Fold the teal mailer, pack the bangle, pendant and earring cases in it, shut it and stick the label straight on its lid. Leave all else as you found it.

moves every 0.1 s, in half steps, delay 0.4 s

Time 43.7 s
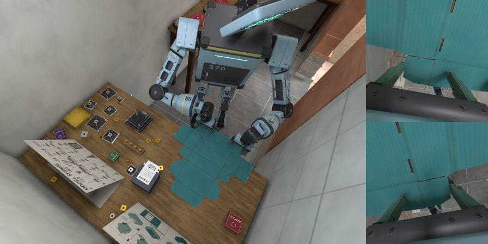C559 R548776399507600493416509554099e472723432 L598776366490599504417489555099e663730413

R489462406495500512500 L499482547469502524500
R484490389494500516500e533464449 L498498548467502527466
R483500385494502516500e540464450 L495504549465502528500
R485508395493502515500e540474460 L495504549465502528469
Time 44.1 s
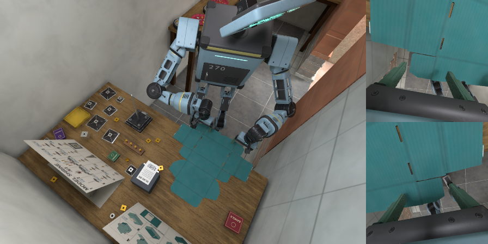C559 R545766395505600493416508554099e472718428 L600767367484599497418489556076e671729418

R486530422494500510500 L497506550467502527500
R489546448 L496504547468502525479
R491548471497500503500 L495502540472502523500
R494540489 L498502530480502517500
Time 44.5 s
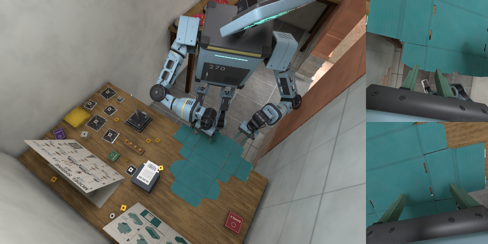C559 R542763371494599489416501555099e480711417 L599766378465589472421487560028e685729438

R497522497 L500502516489500509500
hold
L498500499
hold
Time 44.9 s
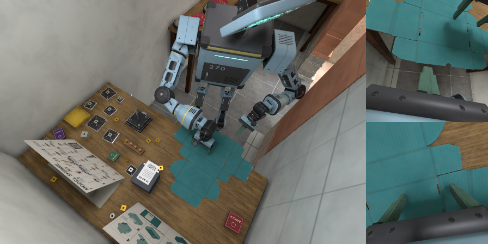C559 R540771361490599487416498555099e484712416 L599767387451575456424487564000e692727452

hold
hold
R502502501 L500498503
R500502503
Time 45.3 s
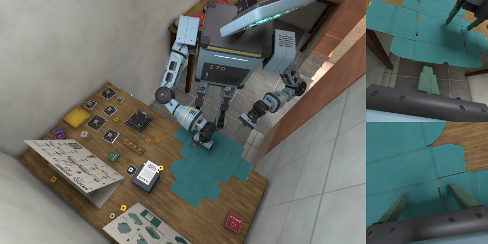C559 R539774361489598486416498555099e484713417 L599767388448571452424487564000e694726456

hold
hold
hold
hold
R500506500
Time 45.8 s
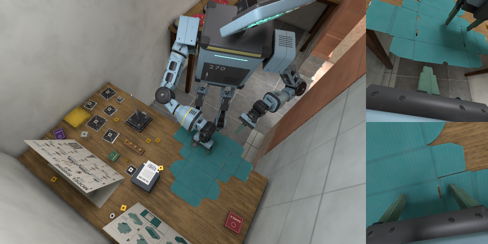C559 R539774361489598486416499555099e484714417 L599767389448571452424487564000e694726456

R500512500
R500514500
R500514500
R500518500
R500518500
R499518502
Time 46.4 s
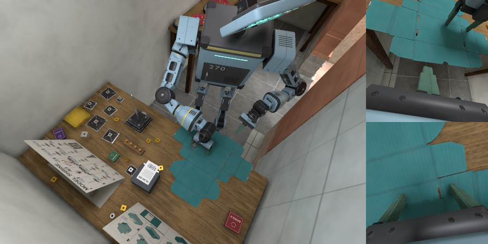C559 R539776361489598486416499555099e484714417 L599767389448571452424487564000e694726456

R499518502503500503500
hold
hold
R500518500 L497518492
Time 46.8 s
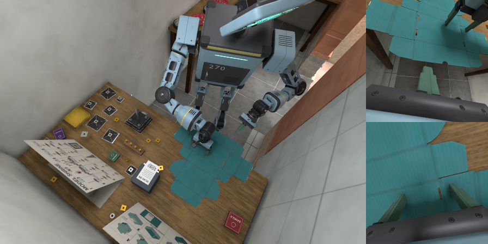C559 R539776361491598485416501555098e484715418 L599767389448571452424487564000e694726456

R500522500 L493538484
L489556472500498500500
L485566466
L483552464
L484526470
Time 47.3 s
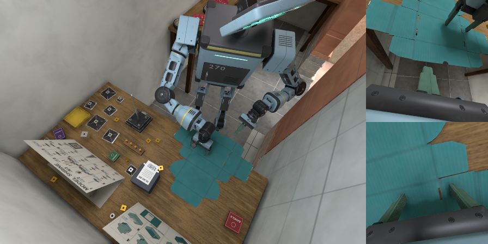C559 R539776361492599485416501554098e484715418 L598770388448571452424487564000e692728456

L490498481504500498500
L497480492510500495500
L497466492512502495500
L493460486514502493500
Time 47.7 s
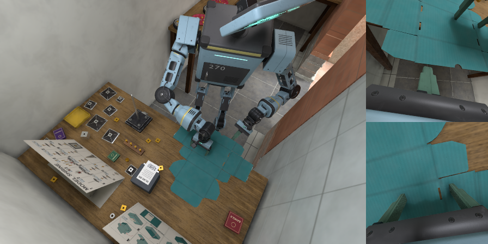C559 R539776361492599485416501554098e484715418 L594782382448571452424487564000e685733453

L489454480515502492500
L482454474518502492500
L479458469519502493500
R499524504 L479462463518500492500
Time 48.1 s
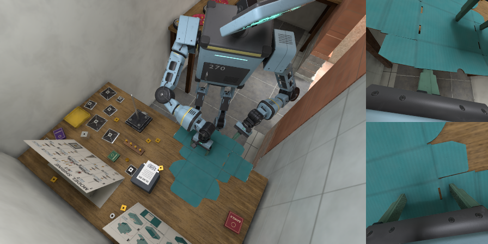C559 R539776361492598485416501555098e484715418 L593777380450576458424485563000e685733446

L481466457518500492500
L481472455518502492500
L478480452518502492500
L472490452516500493500
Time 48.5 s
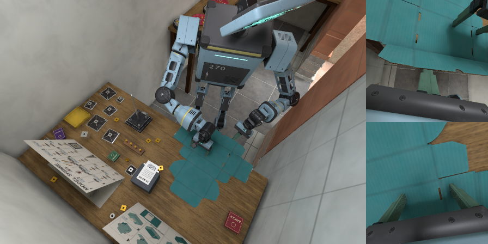C559 R540776361491598485417501555098e484715418 L591769376455583468424483562000e681733436

L474500454510500495500
L476508458504500498500
L480512465
L484516470500498500500
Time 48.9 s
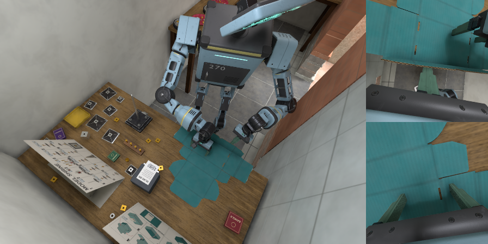C559 R540776361491598485417501555098e484715418 L585763366461590482423479560000e668731419

L488520477
L492526482
L496530489
L499536492
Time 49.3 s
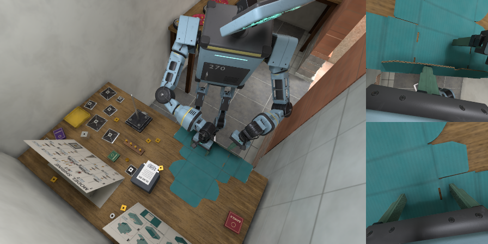C559 R540776361491598485417501555098e484715418 L581765359463592485423478560000e661731414

L499546492
R499526504 L499554492
L502556494
L503558497
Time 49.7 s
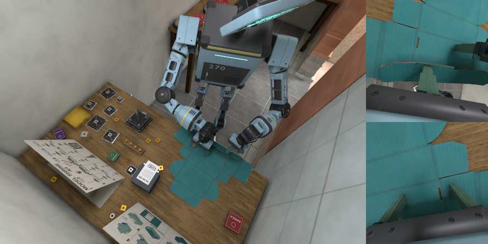C559 R540776361491598484417501555098e484715418 L579767356462591484423478560000e659732414

R499528504 L504556498
hold
R499526504
L509534505
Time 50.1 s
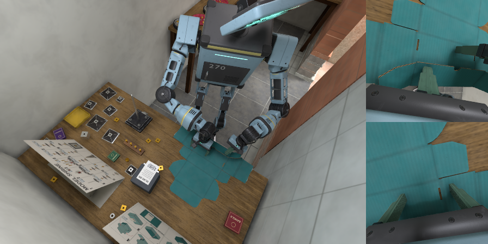C559 R540776361491598484417501555098e484715418 L578770355460590482423478560000e659732415

R496524505 L509518508
L511498512
L514476515
R499522504 L513456516
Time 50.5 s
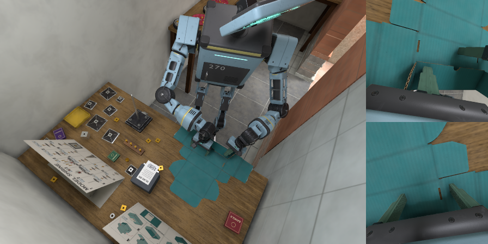C559 R540776361491598484417501555098e484715418 L577773354461590483423478560000e658733414

L518458526e528486501
L524468536501500498510
R499524504 L527474539500500497507
L524472531498500496510
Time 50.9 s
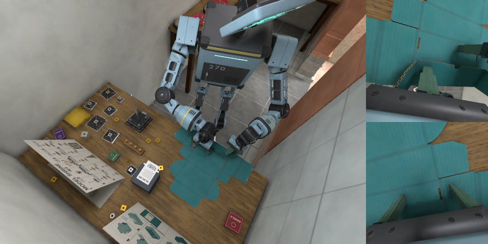C559 R540776361491598485417501555098e484715418 L579768357463591484422479559000e660732414

R499526504 L512462505505498488500
L497454476513496479522
L486470464513496479500
L485492466509498484500
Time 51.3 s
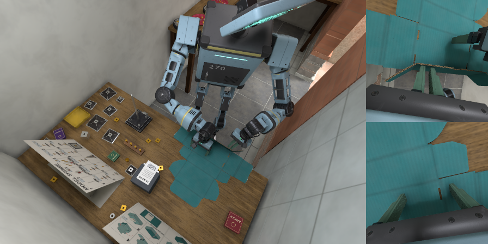C559 R540776361491598485417501555098e484715418 L584761363463592483422480559007e666730416

L491502479
L498502490
hold
hold
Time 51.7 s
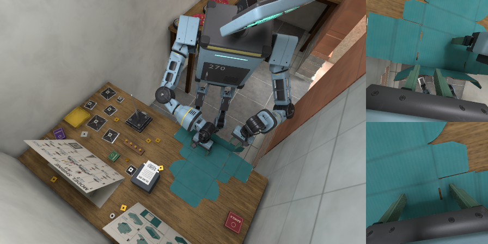C559 R540776361491598485417501555098e484715418 L583752360477596488418487556033e658725405

hold
L500502497
L498504496
L500504494
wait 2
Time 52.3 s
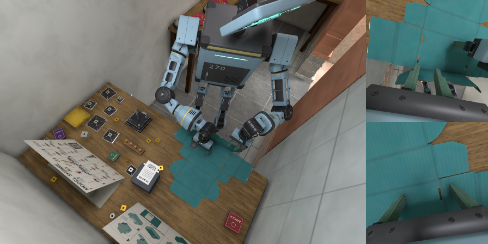C559 R540776361491598485417501555098e484715418 L583752358479597489418488556033e657725404

hold
R496508502505496504506
R490488497505490504512
R474468481506472502500
R459458468507454501500 L500502500500500500511
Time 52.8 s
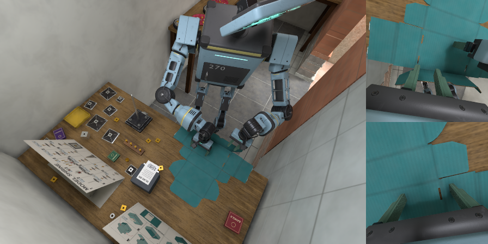C559 R540776361491598485417501555098e484715418 L583753358479597489418488556033e657725404

R451474465508444499500 L497508497500500497500
R449492467508438499500 L494514495500500494523
R448498466508436499500e478468492 L491520489498498493500
R451500465510436501500 L490526487497498492524
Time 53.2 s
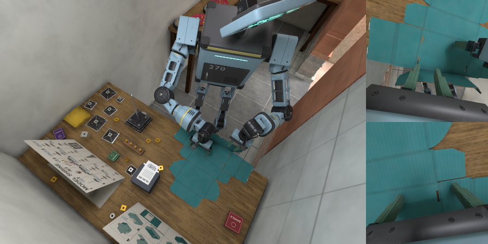C559 R536771358492599486409499542110e480710416 L583752357478597489418488556033e657725404

R451500465508438499500 L489526485497500492500
R451500465508436499500 L489528485497500492521
R448500466508436499500 L490538487495498493500
R451500465508436499500 L492546488497498495500
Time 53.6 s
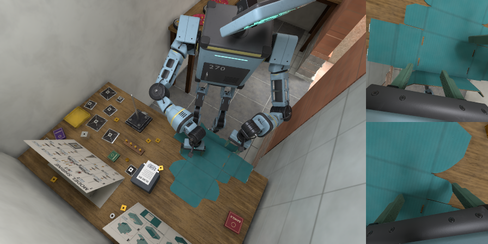C559 R526769351497599489400497502110e476705415 L581755356482598488417492556063e654725403

R452500467508436499500 L497550495
R452498467508438499500 L498548499
R462500473506452500500 L500544500
R473500482504466501500 L500536500
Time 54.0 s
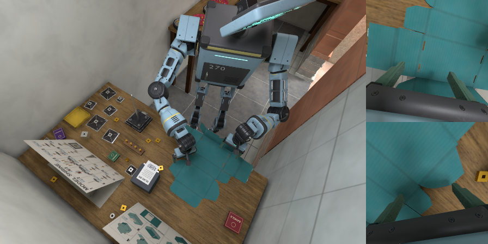C559 R513768342501600496414499450110e477699412 L579763353489598485417499555098e649725403

R487502491503482500500 L500520500
R497502497500494500500
L502502501
hold
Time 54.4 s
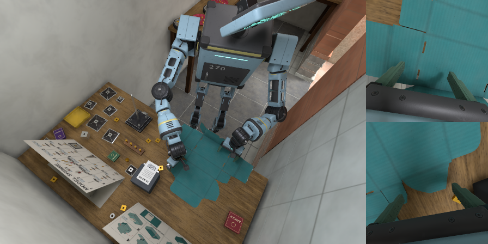C559 R504768336502600502441503420110e483696408 L578772352489598485417500555098e648728405

hold
hold
L500500503
R500504500
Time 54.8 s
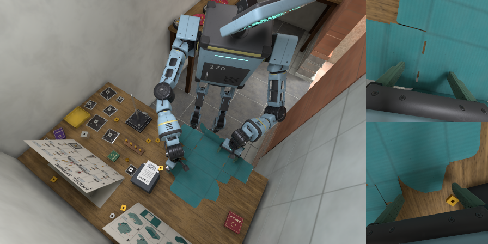C559 R503768335502600502445503416110e484696407 L578774352489598484417500555098e648728405

L500500503
hold
R500500500 L500500500
hold
R499502502 L500502500
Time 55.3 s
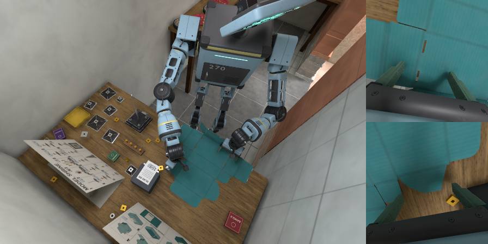C559 R503768335502600502445503417110e484696407 L578774352489598484417500555098e649728405

R499504502e511492499 L499504502e499492502
Re525486498 Le495484506
Re535482499 L500500500e493478508
R503504503e540486500 L502504501e496480507
Re540486500 L503500500e496482505
R500500500e531488500 Le496488505
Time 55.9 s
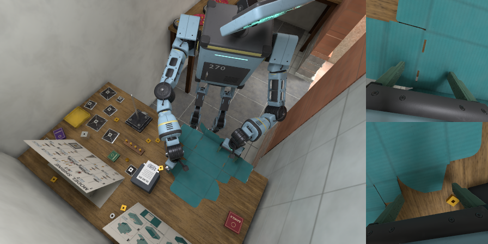C559 R502768335502600502445503417110e485696407 L578774352489598484417500555098e649727406

Re517492499 L500500500
hold
R500502500
L500498500498500499500
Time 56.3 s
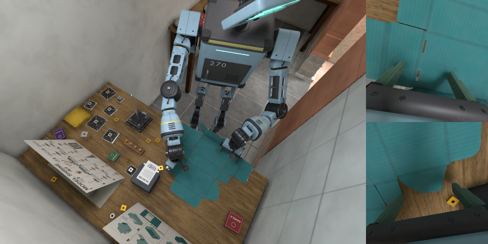C559 R503768335502600502445503417110e494691407 L578774352489598485417500555098e648722407

R500498500
hold
R493500502 L494500498 B500500502
R486500504500502500500 L487500497500502500500 B499501505
